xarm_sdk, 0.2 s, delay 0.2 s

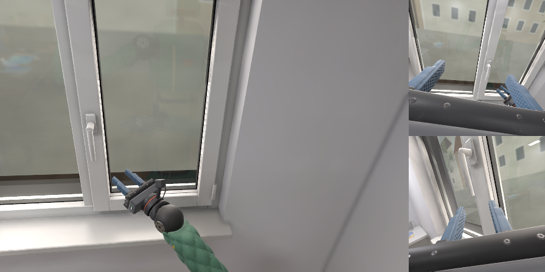R 970 310 1333, 70 68 24, 70 -71 -1, 43. L 635 555 1676, 99 -8 -7, -9 -99 -9, 110. Camera 189 231 1980, 83 -19 -53, -16 -98 9
right.set_servo_cartesian([969.8, 310.3, 1332.6, -2.2, -76.3, -133.5])
right.set_gripper_position(332)
left.set_servo_cartesian([634.5, 555.0, 1676.1, -129.9, -83.5, -55.0])
left.set_gripper_position(850)

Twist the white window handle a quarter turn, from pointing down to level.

right.set_servo_cartesian([997.3, 361.8, 1358.3, -0.5, -76.0, -135.5])
left.set_servo_cartesian([634.3, 555.6, 1675.8, -129.2, -83.6, -55.8])
